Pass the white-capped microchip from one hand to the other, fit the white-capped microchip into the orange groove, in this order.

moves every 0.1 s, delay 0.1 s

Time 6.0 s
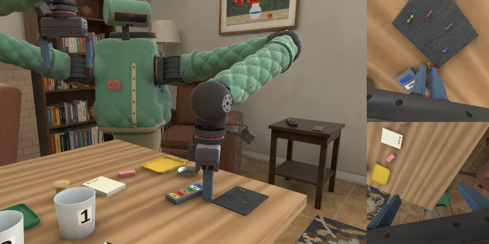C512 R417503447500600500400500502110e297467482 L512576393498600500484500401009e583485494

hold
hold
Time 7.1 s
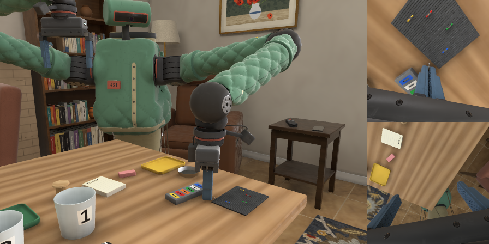C512 R417503447500600500400500502110e297467482 L512576393498600500484500401001e583485493

L500499501
hold
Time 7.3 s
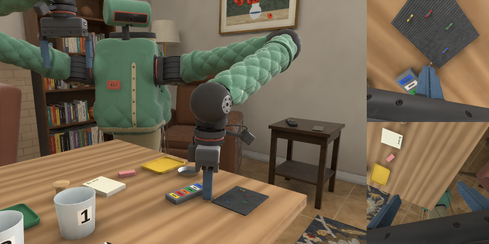C512 R417503447500600500400500502110e297467482 L512576393498600500484500401001e583485493

hold
L500499501500500500510
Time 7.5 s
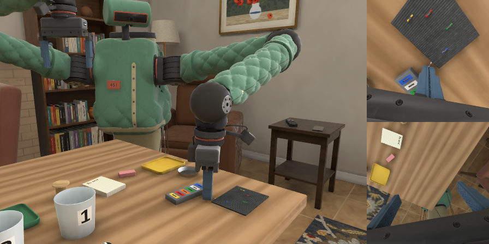C512 R417503447500600500400500502110e297467482 L512576393498600500484500401001e583485493

L500499501500500500508
hold
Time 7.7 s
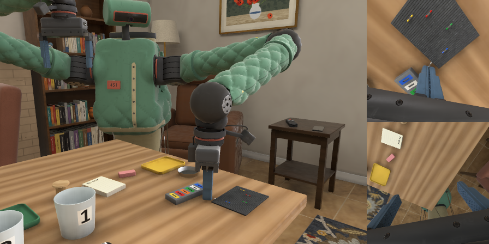C512 R417503447500600500400500502110e297467482 L512576393498600500484500401001e583485493

hold
L499499501500502500500
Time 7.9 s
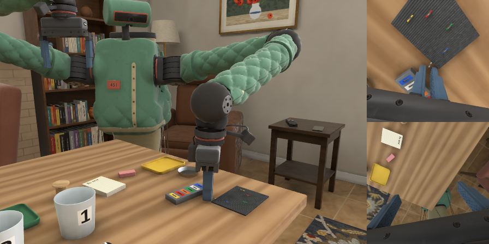C512 R417503447500600500400500502110e297467482 L512576393498600500484500401008e583485493

L500499501500505500500
L500499501500509500500
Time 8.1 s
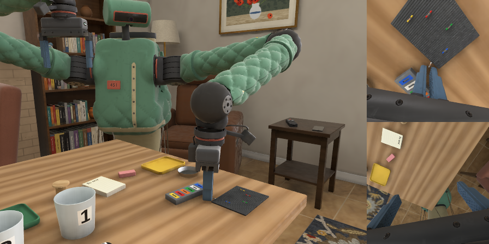C512 R417503447500600500400500502110e297467482 L512576393498600500482500402008e583485494

L500499502500512499500
L500499502500513499500
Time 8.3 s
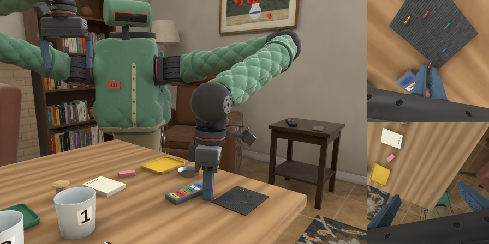C512 R417503447500600500400500502110e297467482 L512576393498600501475500403008e583485494

L500499501500511500500
L500499501500509500500
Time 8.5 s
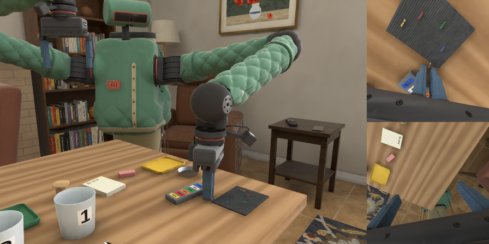C512 R417503447500600500400500502110e297467482 L513576393499600501467500406008e584486494

L500499501500506500500
L499499501
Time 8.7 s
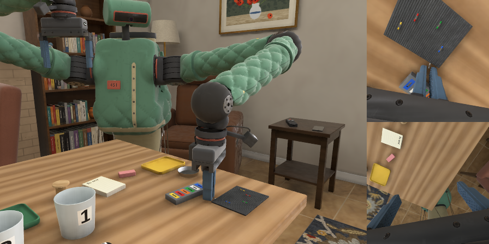C512 R417503447500600500400500502110e297467482 L513576394499600501461500408008e584486494

hold
hold
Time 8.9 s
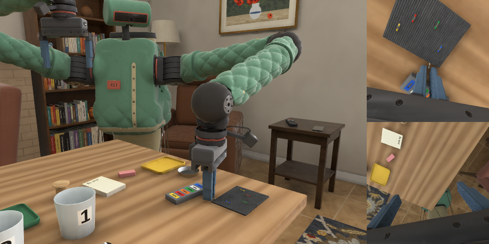C512 R417503447500600500400500502110e297467482 L513576394499600501460500408008e584486494

hold
L499499501500500500497
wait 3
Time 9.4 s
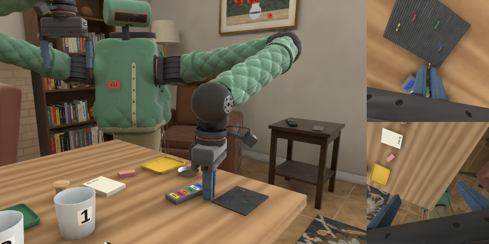C512 R417503447500600500400500502110e297467482 L513576394499600501460500408002e584486494

L499499501500500500497
hold
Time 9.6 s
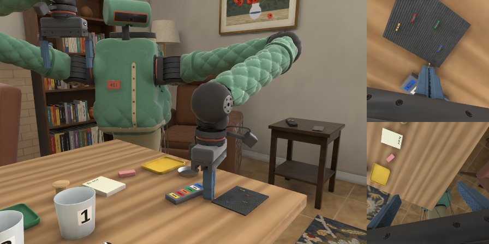C512 R417503447500600500400500502110e297467482 L513576393499600501460500408001e584486494

hold
R505504491501498497460 L498495502
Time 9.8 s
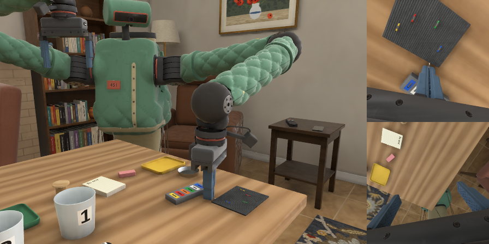C512 R417503447500600500400500502110e297467482 L513576393499600501460500408001e584486494

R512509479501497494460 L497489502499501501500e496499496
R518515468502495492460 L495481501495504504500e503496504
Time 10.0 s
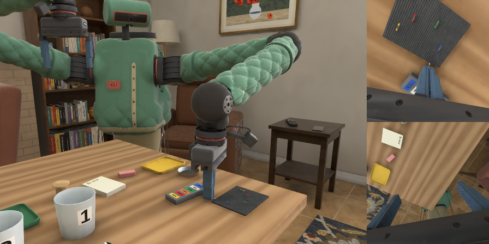C512 R418504444502600501400502500100e299470480 L513575394499600501460500408001e584486494

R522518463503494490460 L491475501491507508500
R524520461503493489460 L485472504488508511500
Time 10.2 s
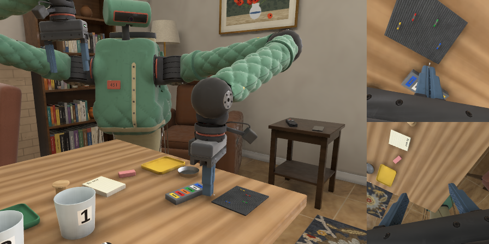C512 R423508437508600503400508497060e302475477 L512571394495600496457495410001e587485497

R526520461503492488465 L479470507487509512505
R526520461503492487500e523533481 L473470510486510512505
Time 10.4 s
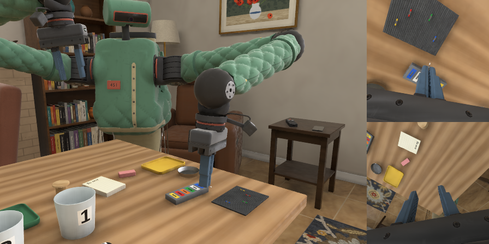C512 R428512429516599507402516492020e306481473 L508566394486598488452483414002e591485502

R527521462504492486500e524534482 L468471511486510512500
R528522462504491485500 L463473513486510512500
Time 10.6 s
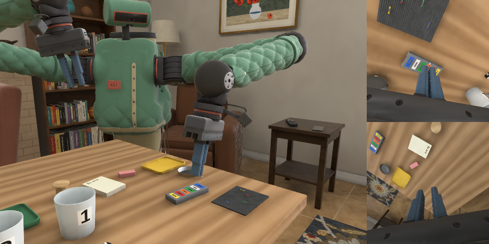C512 R434517420524596511404525487015e310487470 L502560396477595480448471420001e594486506

R528522464504490484500 L462475513487509512500e506506506
R528521468504490484500 L460476514487510512500e504506504
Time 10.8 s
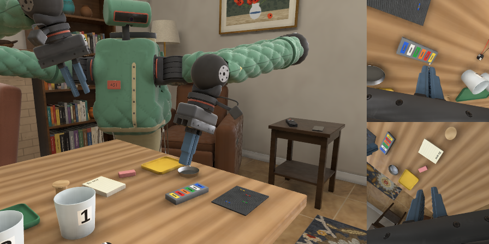C512 R440521413533593516408536482015e315495466 L495555399468591473446459427001e596487508

R527520472504491484500 L460478513487510512500e503508502
R526518477504491484500 L461482513487510512500e502513500
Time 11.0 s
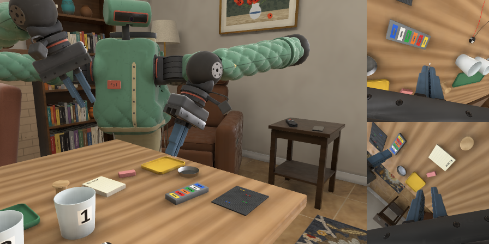C512 R446526406542588522415546477015e321502463 L487550401459585467445448435001e598488510

R525517481504491484500 L463484511487509512500e502515499
R523516485504491485500 L467488509487509512500e501517498
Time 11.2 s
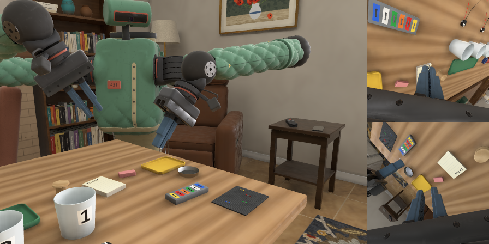C512 R451530401550582528422557473015e326509462 L479547404450578463445438444001e599490511

R523515489504491485500 L470491506487510512500e500518496
R522514494504490484500 L477495503488509510500
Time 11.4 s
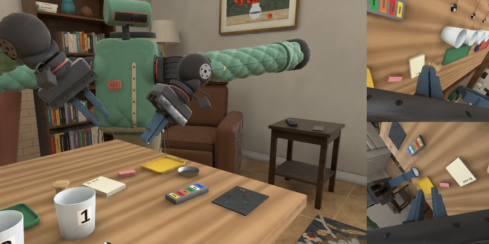C512 R456534398556576534430565470015e331516460 L473545405441570460448429454001e599493511

R520513498504491484500 L484497501491506508500
R516511501504492487500 L490499501494504506500
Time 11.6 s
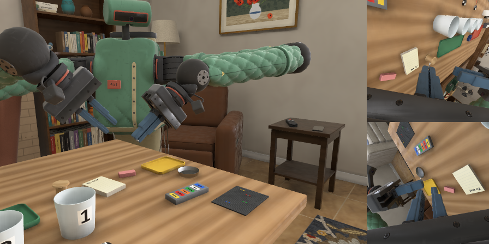C512 R461537397562568540441574467015e336523460 L468544405434562458450422463001e600496511

R513507503503494489500 L494498500496503504500
R511506505501496493500 L497499501
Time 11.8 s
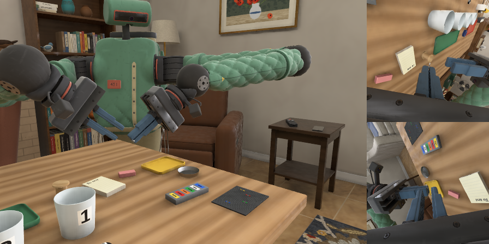C512 R464539397565561546449579467015e339527460 L467544405431558457452419467001e600497511

R509507505
R507504505
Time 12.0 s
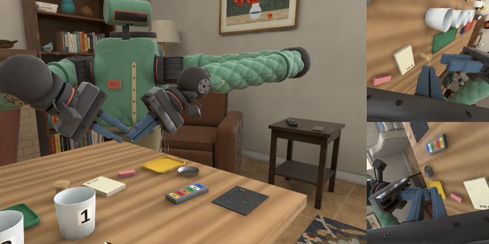C512 R466541397566558548453582466015e341529460 L467545405430557458452418468001e600498511

R504502504500500500500
hold
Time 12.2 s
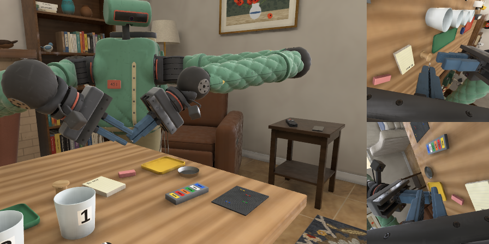C512 R468542398566558548454582466015e341530460 L467544405430557457453418468001e600498511

hold
hold
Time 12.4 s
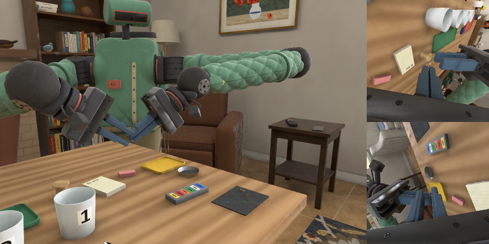C512 R468542398566558548454582466015e341530460 L467544405430557457453418468001e600498511

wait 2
R498497502 L498498501
hold
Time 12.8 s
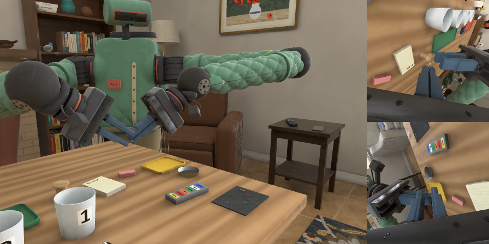C512 R468542399566558548453582466015e341530460 L467544405430557458453418468001e600498511

R498497502
hold
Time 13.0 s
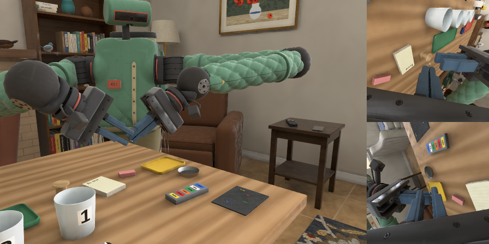C512 R468542399566558548453582466015e341530460 L466544405430557458453418468001e600498511

L499499502
hold
R501500502501501500500
R502502504501503500500
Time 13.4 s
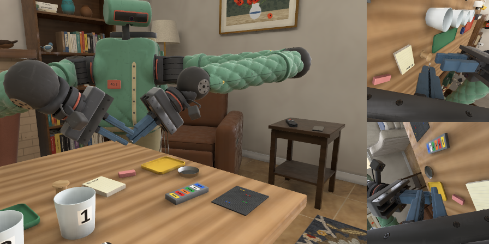C512 R468542399566558548453582466015e341530460 L466545405430557457453418468001e600498511

R503504505501504500500
R503504505
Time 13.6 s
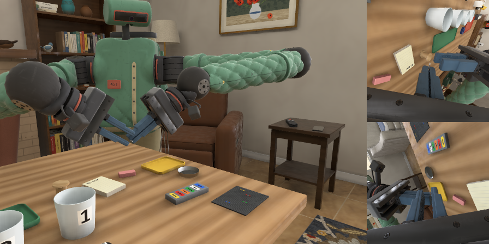C512 R468543399567557547452582468015e340531460 L467545405430557458453418468001e600498511

R504503504500502500500 L498498501
R503502503
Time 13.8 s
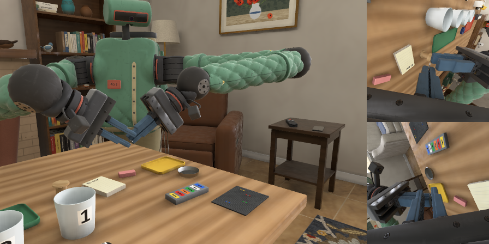C512 R469544400568557546452582469015e340532460 L466545405430557457453418468001e600498511

hold
hold
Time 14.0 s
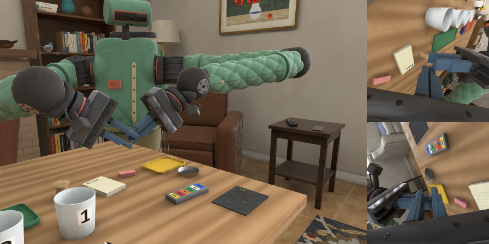C512 R470545400569557545452582469015e340532460 L466545405430557458453418468001e600498511

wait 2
R498499501
hold
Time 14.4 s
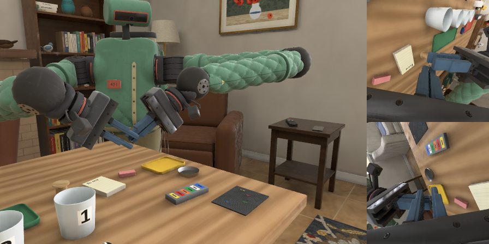C512 R470545400569557545452582469015e339532460 L466545405430557458453418468001e600498511

hold
hold
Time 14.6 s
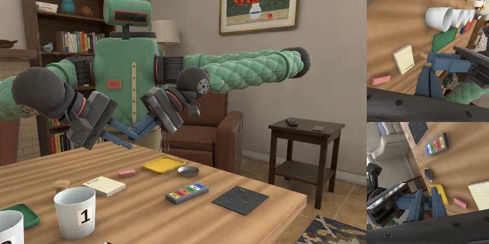C512 R470545400569557545452582469015e339532460 L466545405430557458453418468001e600498511

R499498502500500500496
hold
hold
